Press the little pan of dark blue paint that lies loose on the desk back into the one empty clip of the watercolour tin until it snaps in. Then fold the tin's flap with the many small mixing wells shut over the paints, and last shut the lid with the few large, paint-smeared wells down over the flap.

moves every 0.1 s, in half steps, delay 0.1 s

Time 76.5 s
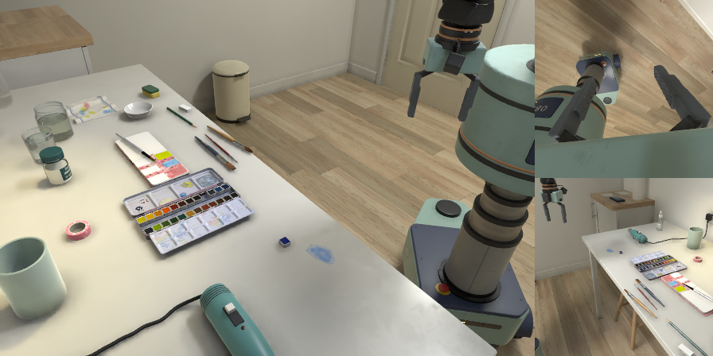C536 R579585420500600500402500518080e629448443

hold
R500502500
R500512500e500514500
R500528500e500528500
R500546500e500546500
R500560500e496558498
R500568500e494564496
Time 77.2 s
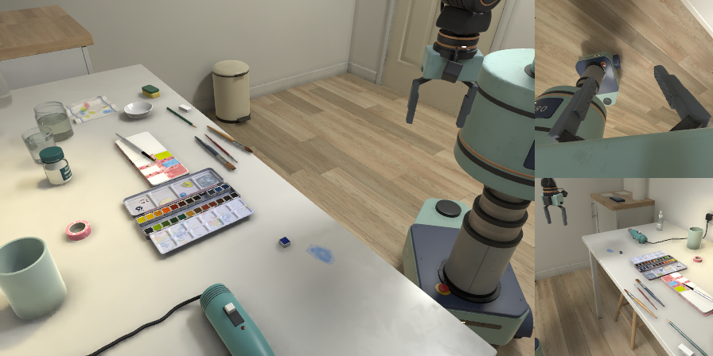C536 R579590420500600500402500518080e629451443

R500570500e494564496
R500566502e496564498
R502564502e498562500
R502560502e500562500
R500560500e500560500
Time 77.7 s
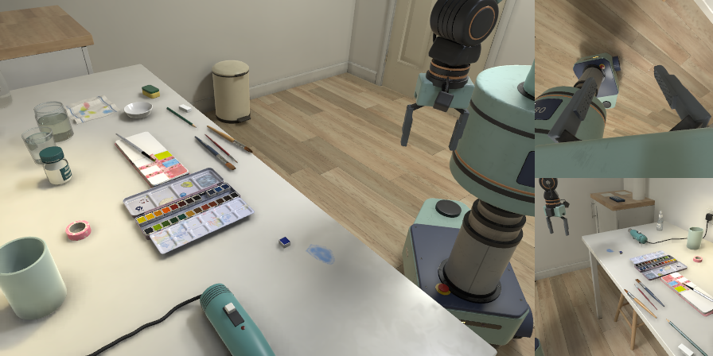C536 R579602420500600500402500518080e628463442

R500558500e500560500
R500558500e502560500
R500560500e500560500
R500558500e502560500
R500560500e500560500
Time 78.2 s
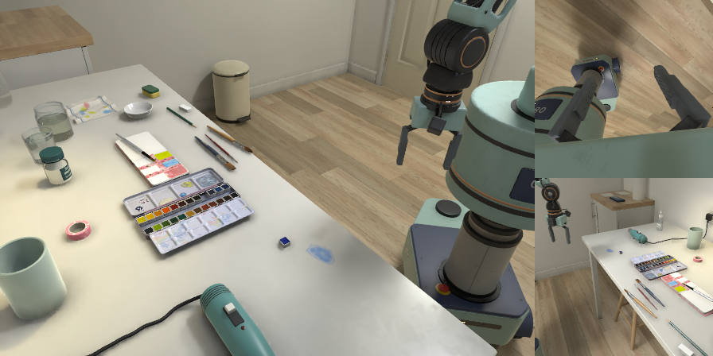C536 R579613420500600500402500518080e628474442

R500554500e504558502
R500544500e510554505
R500530500
hold
hold
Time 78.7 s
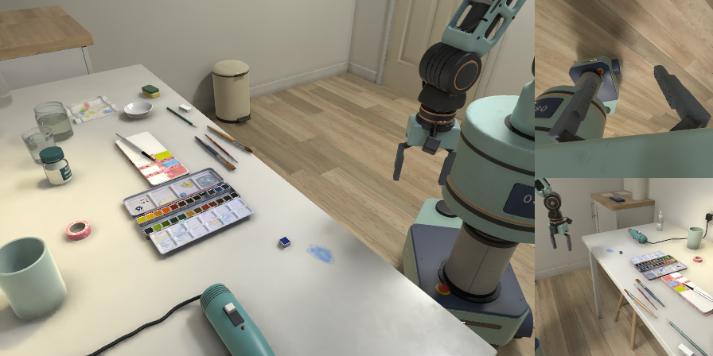C536 R579622420500600500402500518080e629484443

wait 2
R500500502
hold
R500500500500500500460
R483500493498506502460
R457504481494514504460
R421506465488526507500
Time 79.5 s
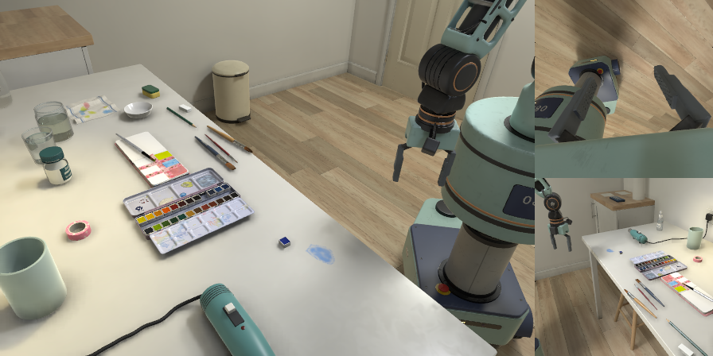C536 R579623420500600500402500518080e629485443

R388510454483536511500
R370512445479542514464
R357514440479546514500
R353514438477548514500
R351516438477548516500
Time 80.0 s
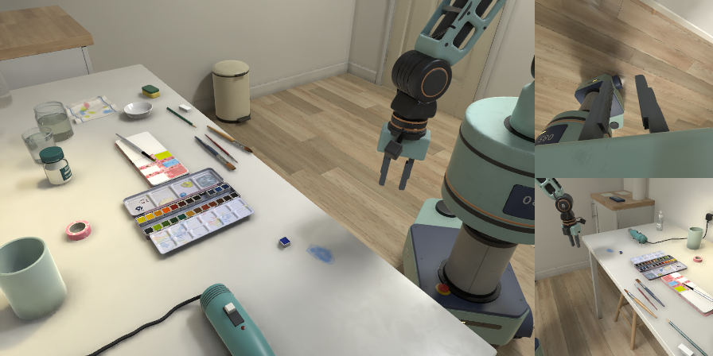C536 R561624412493599491408497539028e620491440

R351520440477548516500
R353522440477548516500
R353526440477548516500
R354530442477548516500
R362532446479544514500
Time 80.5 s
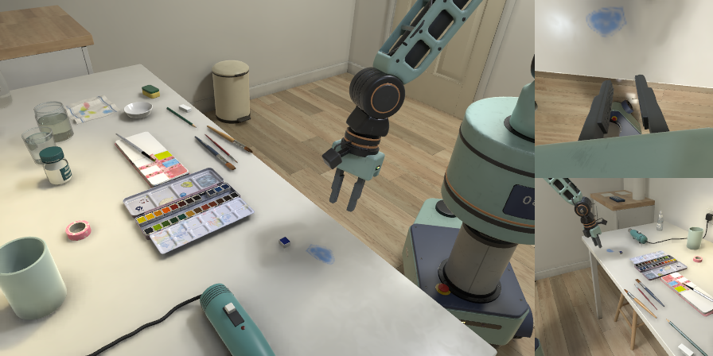C536 R533628400480596482424497565028e607502435

R374536451483538513500
R397534459489526509500
R422532469492516507500
R448524480
hold
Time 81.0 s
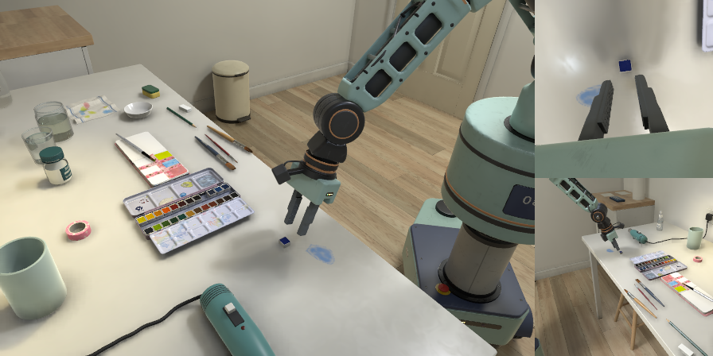C536 R511635391469593478441500581028e597517429

hold
hold
hold
hold
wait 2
R502498498
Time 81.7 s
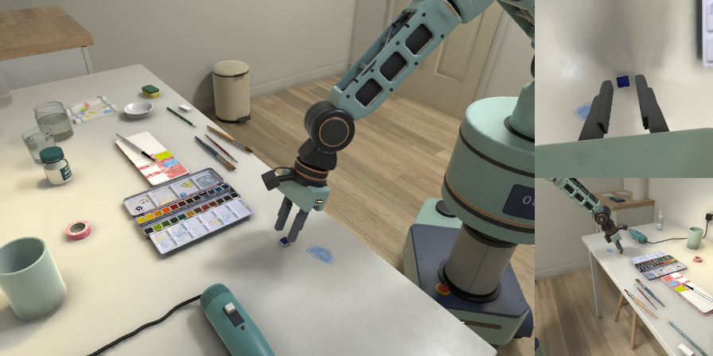C536 R507636390468592477442500582028e595520428

R502498496
hold
hold
hold
R496510498500502500500
R492520497500504500500
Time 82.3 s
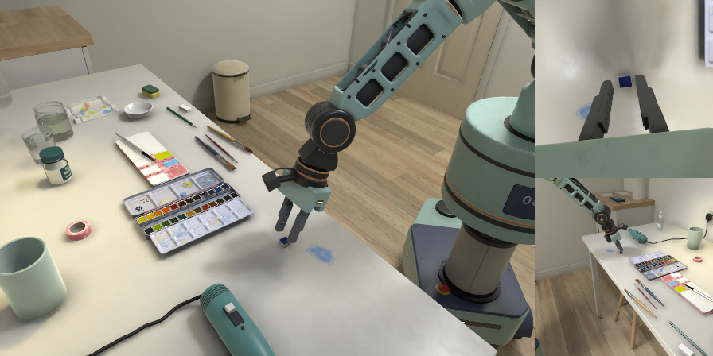C536 R507636389468592477442500582028e595520427

R492526495
R494524496
R496518498
R498512500
hold
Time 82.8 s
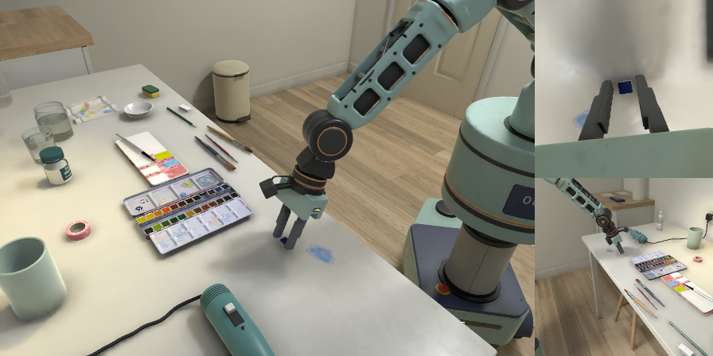C536 R506640389468592478444500583028e593523426

hold
hold
R500500500500500500485
hold
hold
hold
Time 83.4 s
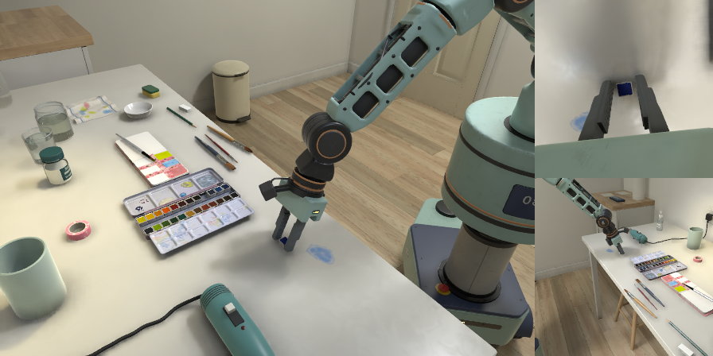C536 R506641389468592478444500583027e593524426

hold
hold
R500498500500500500493
R500498500500500500504
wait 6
R500500502
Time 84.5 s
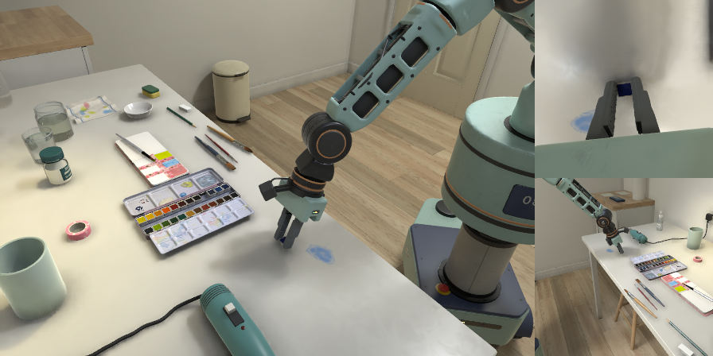C536 R506641389468592478444500583018e593524426

R500500504
hold
hold
R500498502
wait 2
R494482506
R485464515
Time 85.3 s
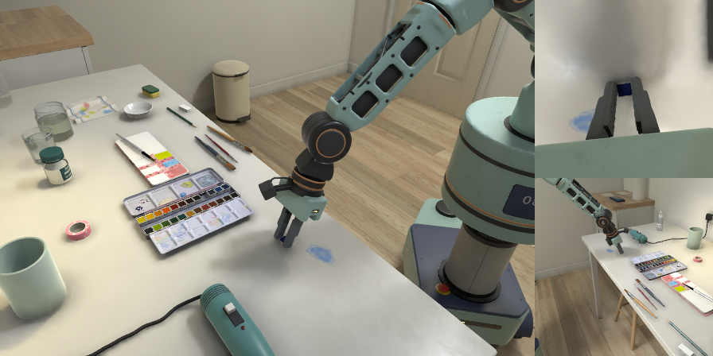C536 R506641389468592478444500583018e593524426

R462448535
R442444554
R417450574
R402462589
R392474596500498500500
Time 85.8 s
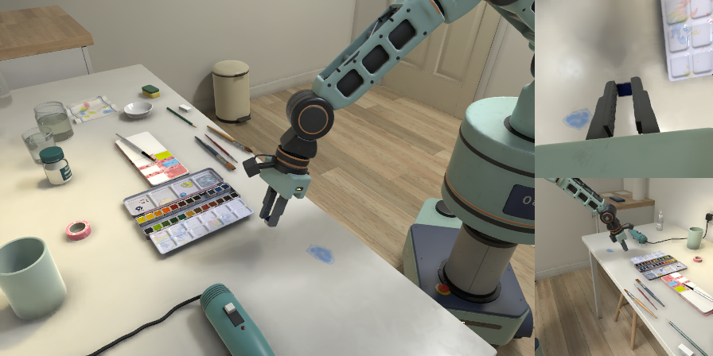C536 R497633397468592478444500583018e592522431

R387486600
R385498600
R385506600
R392516592
R401522581500498502500
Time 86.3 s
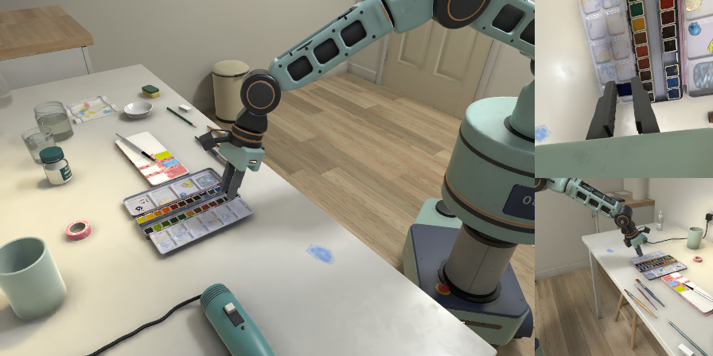C536 R476631415468592478443500582018e581534442

R424530560
R445532540
R467524522
R485514511
hold
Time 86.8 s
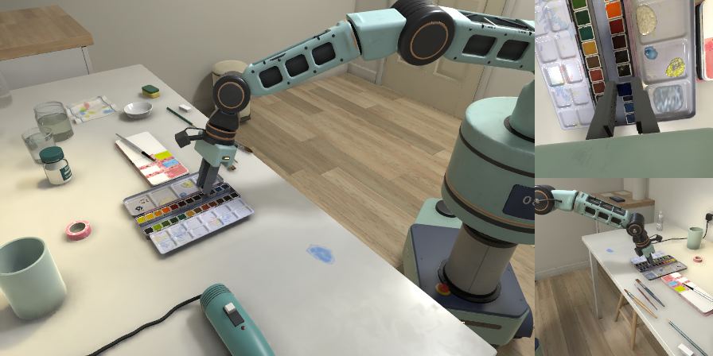C536 R463636424468592478442500582018e573553449

hold
R500500500
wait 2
R500502498
R500506496
R500510496
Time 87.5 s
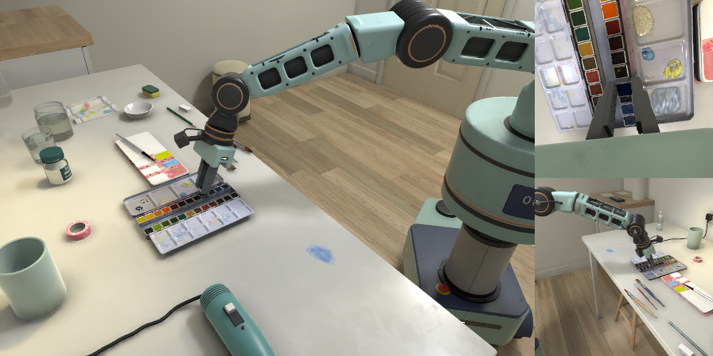C536 R463636425468592478442499582018e572554450

R500510498
R500508500
R500508500
hold
hold
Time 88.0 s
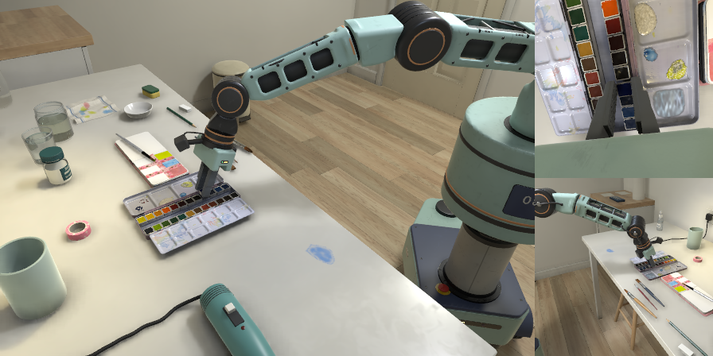C536 R463638424468592478442499582018e572556449

hold
hold
R500500500500500500510
R500500500500500500505
hold
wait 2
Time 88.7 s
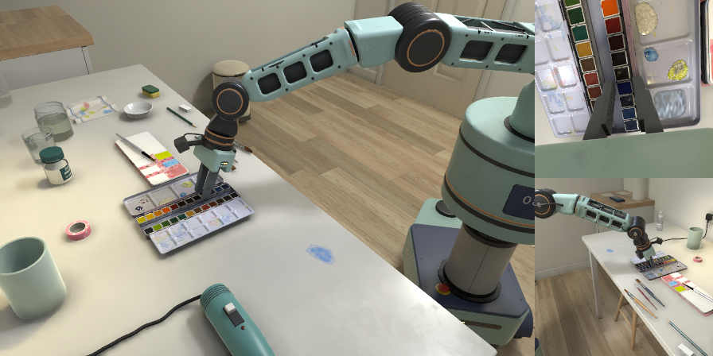C536 R463639424468592478442499582026e572556449

hold
R500496500
R498494498
R496490496
R494488494
hold
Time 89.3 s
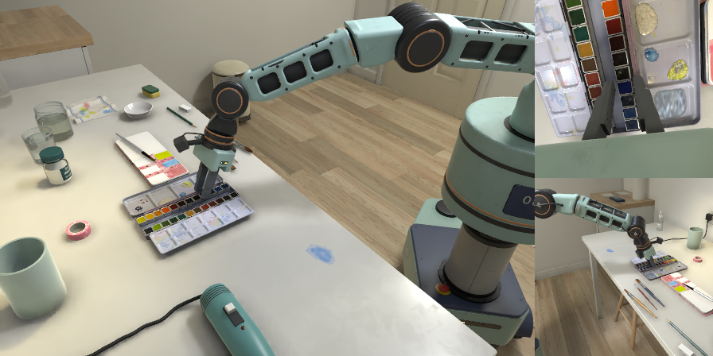C536 R462638424468592478442499582023e572557449

hold
hold
R500498500500500500477
hold
hold
hold
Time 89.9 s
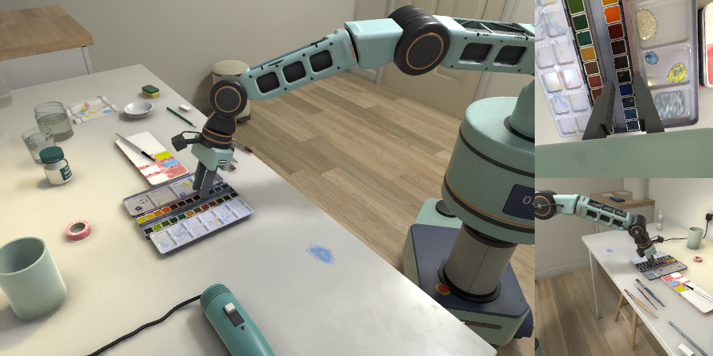C536 R462637424468592478442499582023e572558449

hold
hold
hold
R500504500
R500508500
R500514500
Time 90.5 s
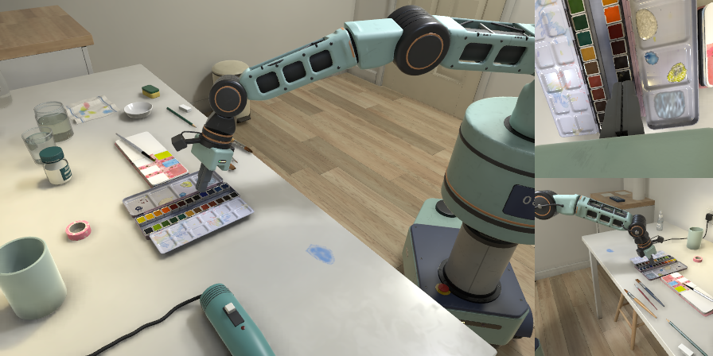C536 R462637424468592478442499582000e572558449

R500514500
R500514502
R500512502
R500512502
R500512500
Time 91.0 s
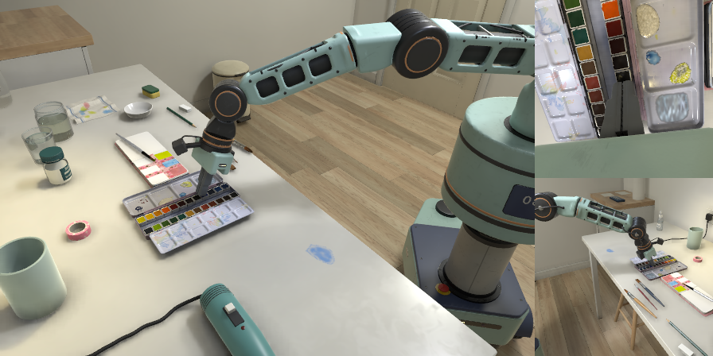C536 R462640424468592478442500582000e571560449

R500512500
R500516500
hold
hold
hold
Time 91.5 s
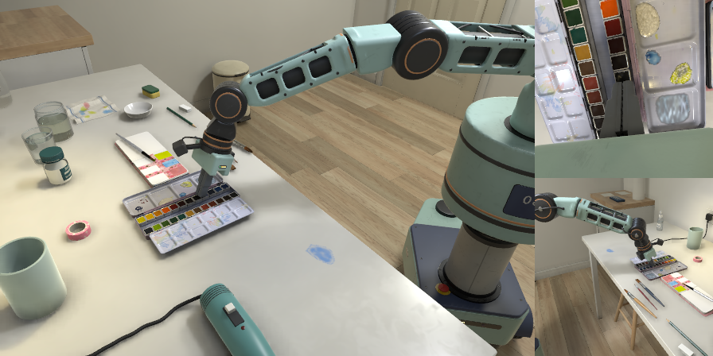C536 R462641424467592478442499582000e571560449

R508494493502502498516
R515476487508502499500
R526462476520504499500
R536452469534506502500
R546456465546508501500
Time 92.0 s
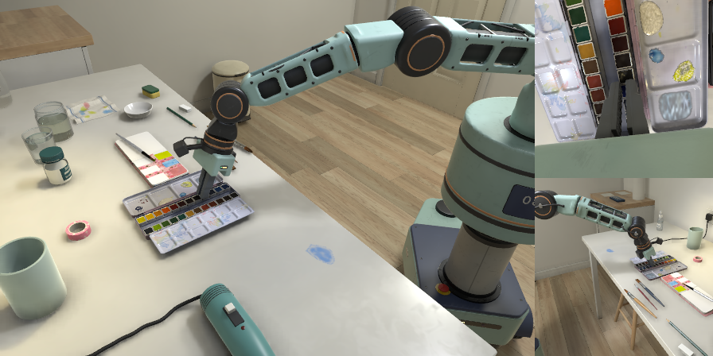C536 R463639422468593481443497582016e572557447

R551466462552508502500
R555472460554510502500
R555478458554510502500
R555486456556510502500
R555492456554510502500
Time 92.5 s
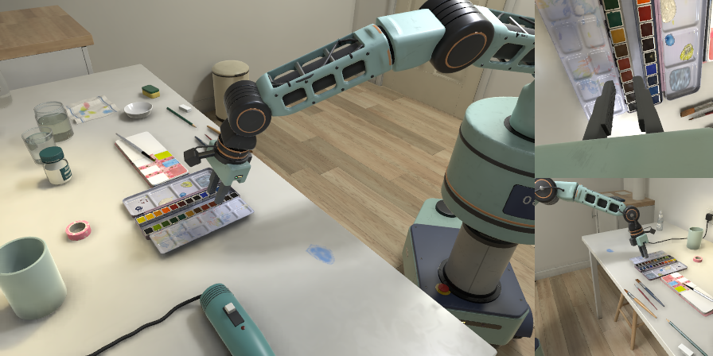C536 R472633415467594511447472580022e581549427

R553502458552510502500
R548510465546508503500
R536518473536506501500
R525524482526504500500
R515520489
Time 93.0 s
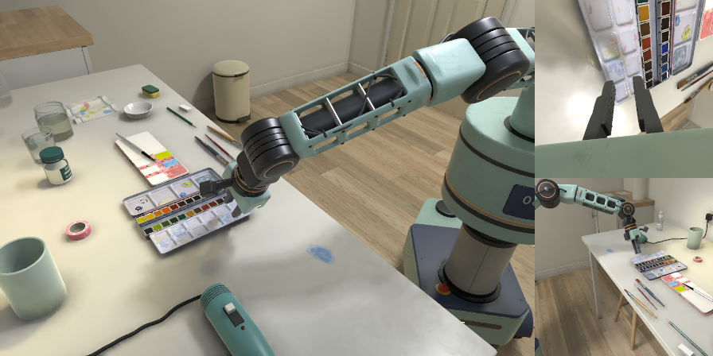C536 R481633408467585541452447570022e588556411

R508514495
hold
hold
hold
hold
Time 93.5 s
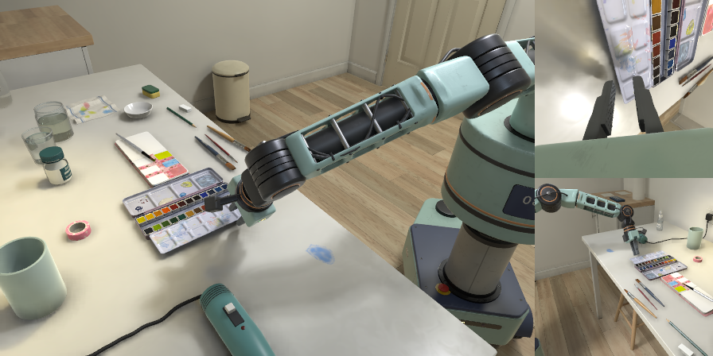C536 R483636407467582547453443567022e589561409

R498506504
R496514506
R495516510
R493514513
R493508513
R493502511
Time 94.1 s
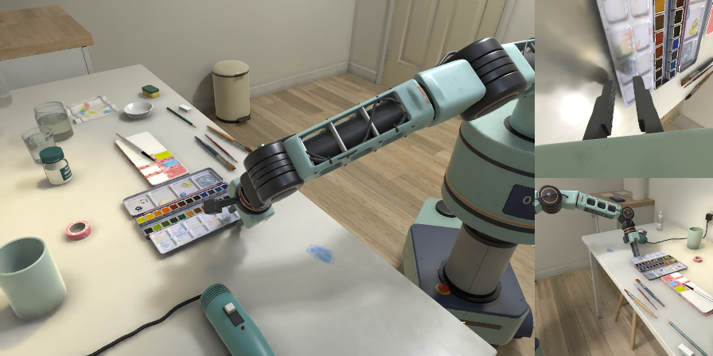C536 R483638408467582547453443567022e588563409

R495494508
R496486504
R496476506
R497468508
R495462512494500498500
